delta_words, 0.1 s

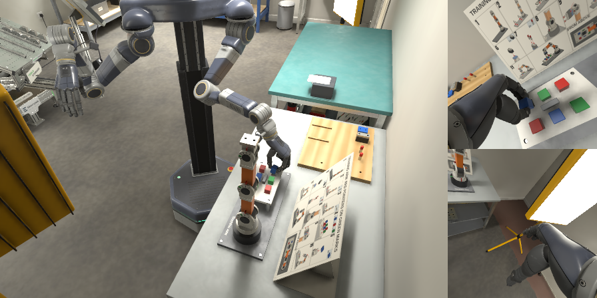R -534 572 899, 0 100 0, 18 0 -98, 96, tips 15 -12 123, 21 106 124, 4 106 125, -13 107 122, -28 104 102. L 180 862 834, -16 98 -6, -91 -12 38, 18, tips 14 -28 124, 24 -59 126, 6 -62 125, -10 -42 56, -22 -42 51. Base. Camera 972, -2 67 74, 100 3 0

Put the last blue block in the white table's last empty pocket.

R right 0 tipaway 0 L right 2 down 1 near 1 ccw 4 close 14t502487497i498508498m500504499r500500500l501501501 B500500500
